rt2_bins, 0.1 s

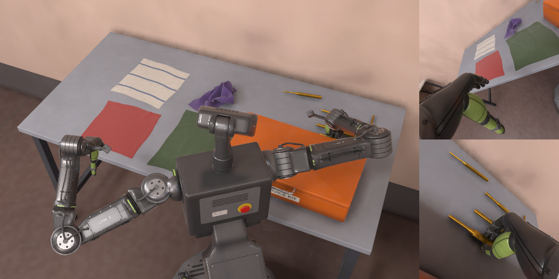R 339 -562 16, -4 4 -100, 79 -61 -5, 13, tips 15 30 125, 21 59 126, 4 59 126, -13 57 122, -28 59 109. L 269 400 232, 0 0 -100, -94 35 0, 96, tips 15 12 123, 21 -106 124, 4 -106 125, -13 -107 122, -28 -104 102. Base. Camera -917 248 1562, 66 -15 -74, -24 -97 -2

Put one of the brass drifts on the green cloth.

0 128 128 128 128 128 128 255 128 133 127 128 130 127 128 125 128 128 125 128 128 128 128 128 128 128 128 128 128 0 128 128 128 128 128 128 128 128 128 128 128 128 128 128 128 128 128 128
